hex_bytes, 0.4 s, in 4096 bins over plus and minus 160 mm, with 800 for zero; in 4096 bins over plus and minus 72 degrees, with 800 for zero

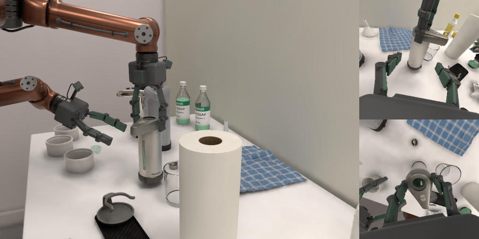R -93 325 949, 0 100 0, 89 0 -45, 74. L -202 365 967, 89 41 -20, -22 0 -98, 103. Camera 531, 0 32 95, 100 1 0

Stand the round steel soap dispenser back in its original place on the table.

A679617A77F980880E864800800800800800800401
